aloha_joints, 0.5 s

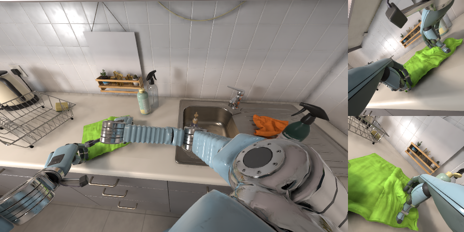R joints 44 30 -42 107 3 -99 72, 576 -116 18, 1 0 -100, 92 -39 1, 83, tips 16 38 127, 25 138 127, 6 137 127, -11 137 122, -28 140 106. L joints 49 56 -63 119 8 -55 73, 555 73 22, 20 -6 -98, -93 30 -21, 0, tips 16 -79 126, 25 -88 127, 7 -90 127, -11 -90 122, -28 -93 106. Torso joints 414. Camera 104 -55 481, 58 -49 -65, -65 -76 0
[0.847, 0.983, -1.095, 2.082, 0.131, -0.966, 1.276, 0.00, 0.016, -0.079, 0.126, 0.025, -0.088, 0.127, 0.007, -0.090, 0.127, -0.011, -0.090, 0.122, -0.028, -0.093, 0.106, 0.761, 0.528, -0.725, 1.874, 0.049, -1.732, 1.254, 0.77, 0.016, 0.038, 0.127, 0.025, 0.138, 0.127, 0.006, 0.137, 0.127, -0.011, 0.137, 0.122, -0.028, 0.140, 0.106, 0.414]

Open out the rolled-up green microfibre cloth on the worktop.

[0.848, 0.983, -1.095, 2.081, 0.133, -0.965, 1.275, 0.00, 0.017, -0.090, 0.121, 0.022, -0.081, 0.124, 0.006, -0.085, 0.125, -0.011, -0.090, 0.122, -0.028, -0.093, 0.106, 0.761, 0.529, -0.726, 1.860, 0.048, -1.719, 1.253, 1.00, 0.017, 0.024, 0.127, 0.025, 0.152, 0.127, 0.006, 0.153, 0.127, -0.011, 0.147, 0.122, -0.027, 0.149, 0.106, 0.414]
